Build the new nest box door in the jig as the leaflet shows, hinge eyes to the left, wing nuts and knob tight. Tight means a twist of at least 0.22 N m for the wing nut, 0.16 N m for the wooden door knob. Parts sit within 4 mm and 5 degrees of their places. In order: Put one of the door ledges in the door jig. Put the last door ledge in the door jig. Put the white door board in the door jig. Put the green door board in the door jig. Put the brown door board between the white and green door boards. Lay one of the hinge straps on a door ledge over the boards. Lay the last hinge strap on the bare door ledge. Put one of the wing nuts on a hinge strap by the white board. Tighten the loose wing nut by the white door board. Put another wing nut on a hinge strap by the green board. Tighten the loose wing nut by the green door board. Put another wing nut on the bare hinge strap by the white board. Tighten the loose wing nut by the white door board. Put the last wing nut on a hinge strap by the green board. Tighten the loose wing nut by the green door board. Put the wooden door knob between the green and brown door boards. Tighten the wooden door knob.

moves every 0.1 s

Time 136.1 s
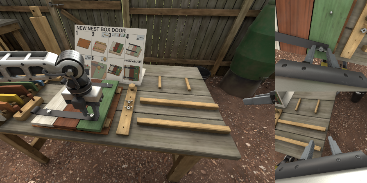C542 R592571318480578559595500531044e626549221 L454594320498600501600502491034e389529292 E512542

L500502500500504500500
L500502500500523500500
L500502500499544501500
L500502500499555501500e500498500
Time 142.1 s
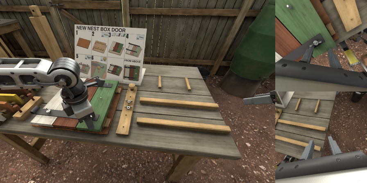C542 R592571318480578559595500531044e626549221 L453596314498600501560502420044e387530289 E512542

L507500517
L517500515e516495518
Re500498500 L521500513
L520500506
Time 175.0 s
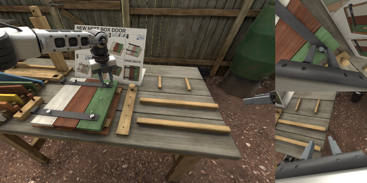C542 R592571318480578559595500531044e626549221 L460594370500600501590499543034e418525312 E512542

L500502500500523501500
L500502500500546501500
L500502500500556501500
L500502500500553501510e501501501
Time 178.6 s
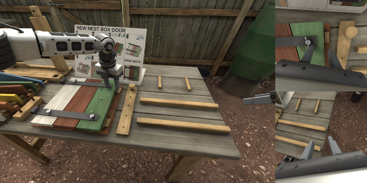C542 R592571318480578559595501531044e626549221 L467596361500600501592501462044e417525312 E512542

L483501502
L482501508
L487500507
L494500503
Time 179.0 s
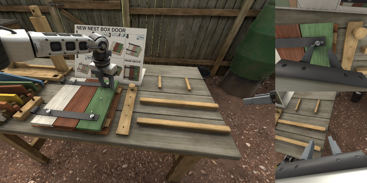C542 R592571318480579559595500531044e626549221 L461596363500600501593500462044e414525311 E512542

hold
hold
L501500507
L502500514
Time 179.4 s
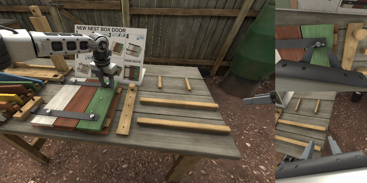C542 R592571318480578559595500531044e626549221 L461596365500600501593501462044e415525311 E512542

L506500521
L511500523
L514500517
L515500506
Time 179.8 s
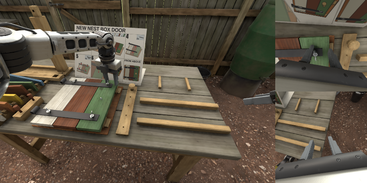C542 R592571318480579559595500531044e626549221 L465596372499600500593501462045e424527314 E512542

L516499497
L517500491
L513500486
L504500483
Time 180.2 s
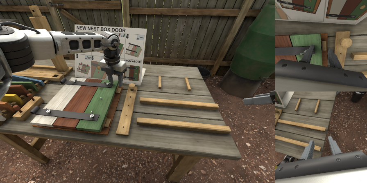C542 R592571318480579559595501531044e626549221 L471596368500600501593501462045e425527315 E512542

L494500480
L489500478
L486500483
L485500494
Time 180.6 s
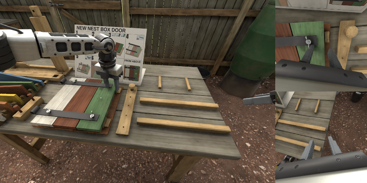C542 R592571318480578559595501531044e626549221 L467596361500600501593501462044e417525312 E512542

L483500504
L483500510
L488500515
L496500518
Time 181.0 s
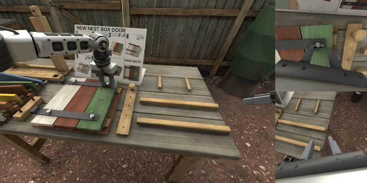C542 R592571318480578559595500531044e626549221 L461596366500600501593500462044e415526311 E512542

L506500521
L511500522
L515500515
L516500504
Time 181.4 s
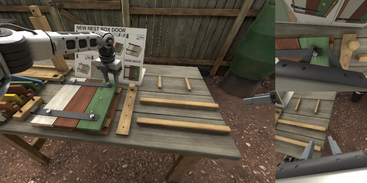C542 R592571318480579559595500531044e626549221 L466596373500600500593501462045e424528314 E512542

L517499496
L516500490
L511500485e494493497
L502500481
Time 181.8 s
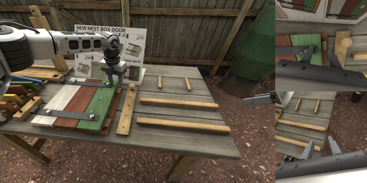C542 R592571318480579559595501531044e626549221 L471596368500600501592501462045e425527315 E512542

L493500479
L488500479
L485500487
L483500496
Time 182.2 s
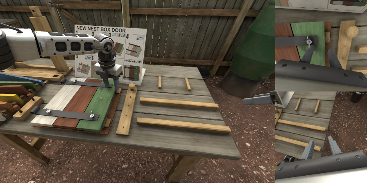C542 R592571318480578559595501531044e626549221 L466596362500600501593501462044e417525312 E512542

L483501504
L484501510
L491500516
L498500520
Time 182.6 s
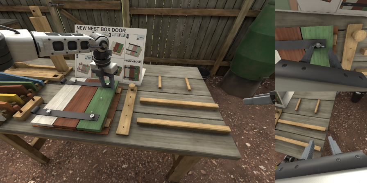C542 R592571318480578559595500531044e626549221 L462596366500600500593500462044e416526311 E512542

L498500515
L494500509
L495500503
L498499501
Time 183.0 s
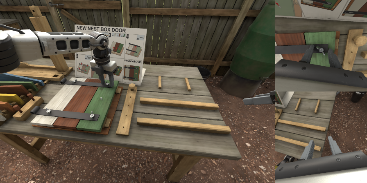C542 R592571318480579559595500531044e626549221 L460596369500600501593501462044e418527312 E512542

hold
L500500500500500500460
L500500500500500500460
L500500500500500500460
L500500500500500500493
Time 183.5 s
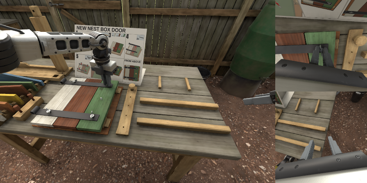C542 R592571318480579559595500531044e626549221 L460596369500600501593500462013e418527312 E512542

L500500500500500500494
L500500500500500500494
L500500500500500500494
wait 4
L500500501500520500500
L500500501500539500500
L500500500500547500500
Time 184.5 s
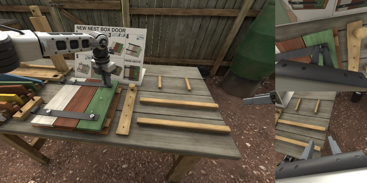C542 R592571318480578559595500531044e626549221 L460596369500600501578500438012e418527312 E512542

L500500500500548501500
L501500500500548501500
L501500500500547500500e500500500
L501500500500547500500
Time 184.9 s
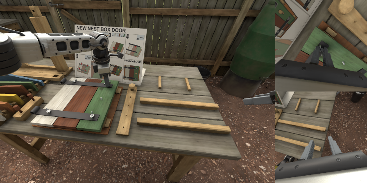C542 R592571318480579559595501531044e626549221 L460596370500600501520501402012e418528312 E512542

L501500500500547500500
L501500500500544500500
L501500500500541500500
L501500499500539500500
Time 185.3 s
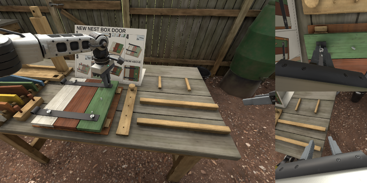C542 R592571318480579559595500531044e626549221 L460596370500600501457501410013e417529312 E512542

L501500499500538501500
L500500499500538501500
L500500499500539501500
L500500500500539501500e501497500
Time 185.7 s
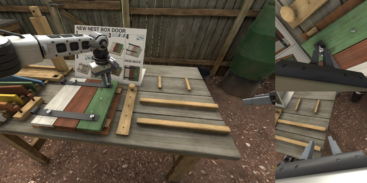C542 R592571318480579559595500531044e626549221 L460596370500600501416501445013e417530312 E512542

L500500500499537501500
L500500500499525501500
L500500500500511500500
hold
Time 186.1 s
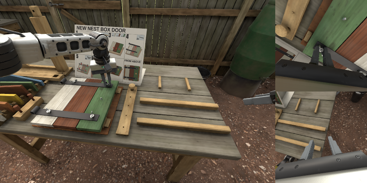C542 R592571318480579559595500531044e626549221 L460596370500600501403500476013e417529312 E512542

hold
L500500500500502500533
hold
hold
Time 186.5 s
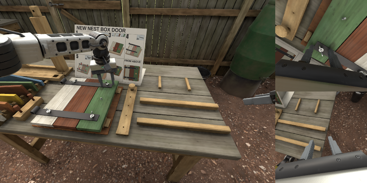C542 R592571318480578559595500531044e626549221 L460596370500600501403500477046e417529312 E512542

hold
L500495499
L500487499
L502482500500493500504
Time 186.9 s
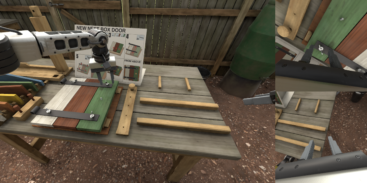C542 R592571318480579559595500531044e626549221 L460593369500600501403500477046e417528312 E512542

L507482501500481500500
L512487501500469500500
L514494500500461500500
L515498500500457500500
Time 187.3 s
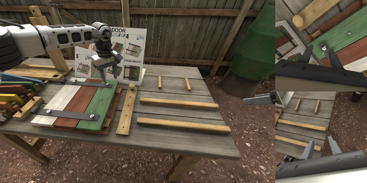C542 R592571318480579559595500531044e626549221 L465588370499600501425500434050e420525313 E512542

L516500500500456500500
L516500500500456500500
L515500500500456500500
L516500500500456500500e514495503
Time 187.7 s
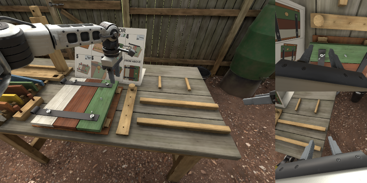C542 R592571318480579559595500531044e626549221 L472588370499600500480500402050e425525315 E512542

L516501500500456500500
L515500500501457500500
L515501500501457500500
L515501501500458500500
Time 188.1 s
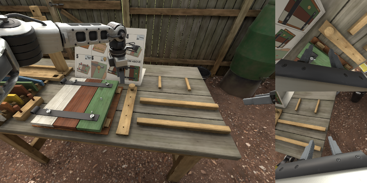C542 R592571318480579559595500531044e626549221 L479588370499600500543501410050e431524316 E512542

L515502500500460500500
L513503500500462500500
L512503500500463500500
L513503500500463500500
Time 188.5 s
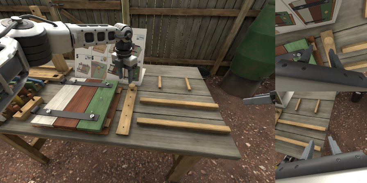C542 R592571318480579559595500531044e626549221 L484589370499600499585500447050e437524317 E512542

L513504500501463500500
L512504500501464500500
L512503500500465500500
L511503500500469500500
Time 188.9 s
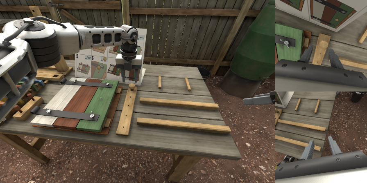C542 R592571318480579559595500531044e626549221 L489591370499600499600501497050e442525317 E512542

L508502500500477500500
L504501500500487500500
L501501500500495500500
hold
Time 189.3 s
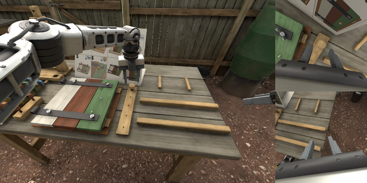C542 R592571318480579559595500531044e626549221 L491591370499600499599501514050e444526317 E512542

L500500500
hold
L500503500
L500508501501499500500
L500514502
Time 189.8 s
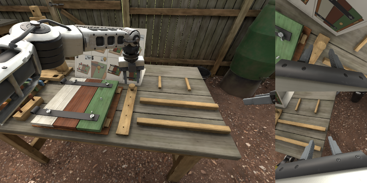C542 R592571318480579559595500531044e626549221 L491594370499600500599501515050e444526317 E512542

L500519502501499499500
L501520501500499499500
L500516500
L500510500
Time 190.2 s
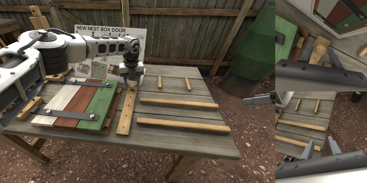C542 R592571318480579559595500531044e626549221 L491601370500600500599500516050e444530318 E512542

hold
hold
L500500500501500500460
L500500500500500500460
